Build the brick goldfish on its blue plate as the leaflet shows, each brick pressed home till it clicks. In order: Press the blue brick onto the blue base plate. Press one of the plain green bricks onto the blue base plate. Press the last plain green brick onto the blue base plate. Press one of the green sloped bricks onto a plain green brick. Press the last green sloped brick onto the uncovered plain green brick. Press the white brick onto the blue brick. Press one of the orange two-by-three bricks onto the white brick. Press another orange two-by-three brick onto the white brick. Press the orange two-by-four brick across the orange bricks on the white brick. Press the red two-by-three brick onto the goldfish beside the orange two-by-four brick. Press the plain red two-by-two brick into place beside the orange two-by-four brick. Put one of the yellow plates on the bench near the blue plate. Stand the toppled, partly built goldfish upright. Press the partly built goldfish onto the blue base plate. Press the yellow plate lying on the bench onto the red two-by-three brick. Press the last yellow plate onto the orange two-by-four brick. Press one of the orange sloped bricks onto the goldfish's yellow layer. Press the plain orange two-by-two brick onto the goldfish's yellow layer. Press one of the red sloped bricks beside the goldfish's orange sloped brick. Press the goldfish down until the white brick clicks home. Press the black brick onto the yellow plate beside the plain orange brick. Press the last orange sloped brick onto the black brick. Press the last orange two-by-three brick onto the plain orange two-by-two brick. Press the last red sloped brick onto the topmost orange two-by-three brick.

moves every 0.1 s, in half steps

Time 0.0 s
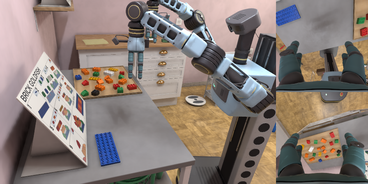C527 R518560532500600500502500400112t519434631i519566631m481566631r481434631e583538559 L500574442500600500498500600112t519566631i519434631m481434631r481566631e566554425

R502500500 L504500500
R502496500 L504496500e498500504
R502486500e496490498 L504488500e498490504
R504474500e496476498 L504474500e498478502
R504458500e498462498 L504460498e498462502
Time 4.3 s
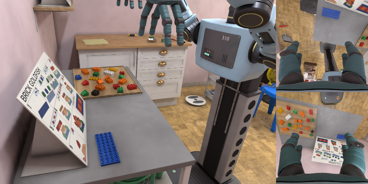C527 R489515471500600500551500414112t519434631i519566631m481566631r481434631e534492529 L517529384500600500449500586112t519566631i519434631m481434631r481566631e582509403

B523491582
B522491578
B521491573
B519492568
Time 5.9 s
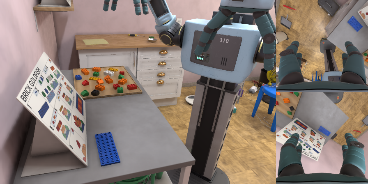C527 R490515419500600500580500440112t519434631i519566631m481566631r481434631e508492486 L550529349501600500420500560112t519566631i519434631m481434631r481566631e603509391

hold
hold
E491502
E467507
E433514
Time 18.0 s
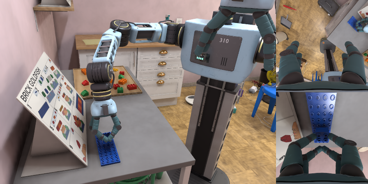C527 R478615385512595473594497533025t519480630i519521631m481505626r481495626e482545474 L549529349501600500420500560112t519566631i519434631m481434631r481566631e604509391

R502500500
hold
hold
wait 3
R500498504
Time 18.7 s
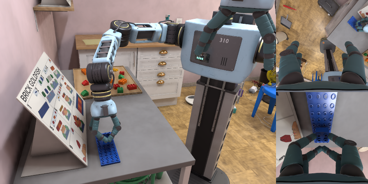C527 R478615384512595473594498533025t519480630i519521631m481505626r481495626e482545474 L549529349501600500420500560112t519566631i519434631m481434631r481566631e604509391

hold
hold
hold
R502512502
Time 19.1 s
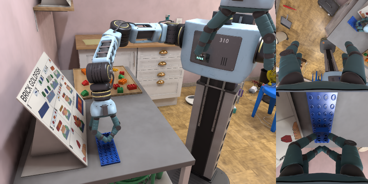C527 R478615385512595473594498533025t519480630i519521631m481505626r481495626e482545474 L549529349501600500420500560112t519566631i519434631m481434631r481566631e604509391

R502526502
R502532502
R502530502
R502522502
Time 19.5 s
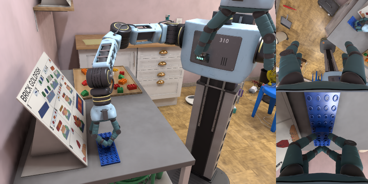C527 R478620385512595473594497533025t519480630i519521631m481505626r481495626e482547474 L549529349501600500420500560112t519566631i519434631m481434631r481566631e604509391

R502516502
R502510502
R502508502
R502512500
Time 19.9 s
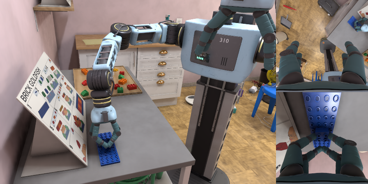C527 R478621385512595472594498533025t519480630i519521631m481505626r481495626e482548473 L550529349500600500420500560112t519566631i519434631m481434631r481566631e604509391

R502518500
R502522498
R502524498
R502522498
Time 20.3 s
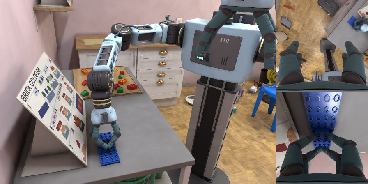C527 R478622385512595473595498533025t519480630i519521631m481505626r481495626e482549473 L550529350500600500420500560112t519566631i519434631m481434631r481566631e603509391

R502520498
R502512500t500521492i500467484
R502506502
R502502502
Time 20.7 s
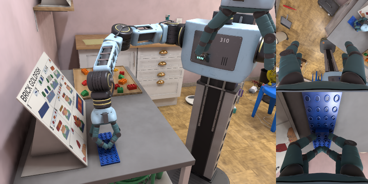C527 R478622385512596473594498533025t518480630i519521631m481505626r481495626e483549472 L550529349500600500420500560112t519566631i519434631m481434631r481566631e603509391

R502500502
hold
hold
hold
Rt500511497i500482494m500492496r500508496
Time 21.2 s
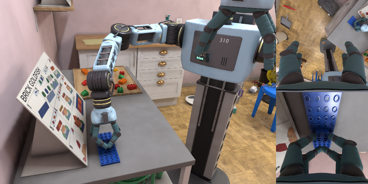C527 R478622385512595473594498533025t518480630i519521631m481505626r481495626e482548473 L550529349501600500420500560112t519566631i519434631m481434631r481566631e603509391

R502500502t500501500i500501500m500499500r500499500
Rt500498500i500502500m500502500r500498500
R502498502t500496500i500504500m500504500r500496500
R502490502t500490500i500509500m500516502r500485502e504488496
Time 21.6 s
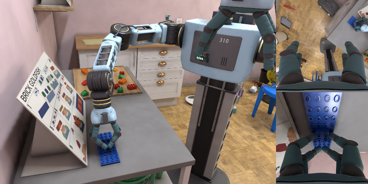C527 R478622385512595473594498533032t518477630i519525631m481509627r481491627e482548473 L549529349501600500420500560112t519566631i519434631m481434631r481566631e604509391

R502476504t500489500m500518503r500482503e500484500
R504448510t500495501i500504500m500517504r500484504
R503422528500502500500m500511503r500489503
R506410568500504500500i500499500
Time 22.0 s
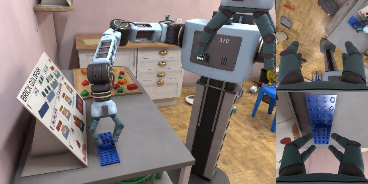C527 R478614387512595472595498532045t518469631i519531631m481527631r481473631e481544475 L550529349501600500420500560112t519566631i519434631m481434631r481566631e604509391

R506414614500506500500m500504501
R507430654500506500500r500498500
R510448676500508500500
R512468688502508500500
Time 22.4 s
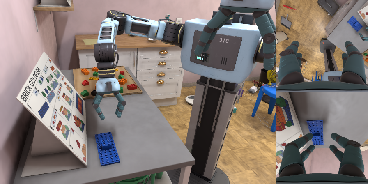C527 R478604409509595471596499528044t518470631i519530631m481529631r481471631e475537497 L549529349501600500420500560112t519566631i519434631m481434631r481566631e604509391

R514480691502508500500r500499500
R514492693502508500500
R514498693
R514504693502508498500
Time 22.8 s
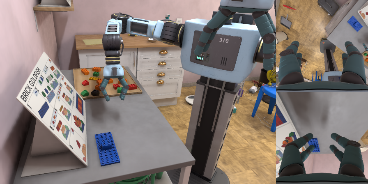C527 R479602438507595470597500524044t518470631i519530631m481530631r481470631e477542527 L549529349501600500420500560112t519566631i519434631m481434631r481566631e603509391

R514508691
R514512691504508500500e623602668
R514516691504508500500e649604649
R514524689504508500500e672598630
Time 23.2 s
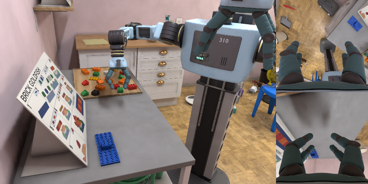C527 R480604467506595469598501520044t518470631i519530631m481530631r481470631e494557555 L549529349501600500420500560112t519566631i519434631m481434631r481566631e603509391

R514528687504508500500e687580604
R514532675504508500500e684556578
R513534656e664522557
R510534620504506500500e623488540
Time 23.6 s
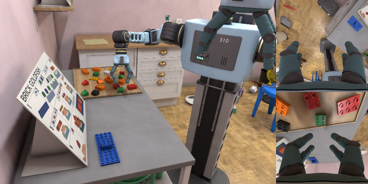C527 R482609493504595469599501516044t518470631i519530631m481530631r481470631e522568570 L550529349501600500420500560112t519566631i519434631m481434631r481566631e603509391

R507532586e579464527
R504522552
hold
hold
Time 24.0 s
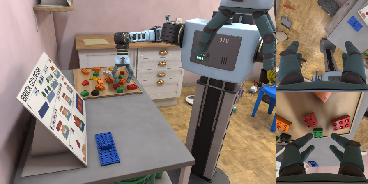C527 R482612501504595470599500515044t518470631i519530631m481530631r481470631e533564573 L550529349501600500420500560112t519566631i519434631m481434631r481566631e603509391

hold
hold
hold
R496494486490500498500e490492500
R491490470480500497500e486486502
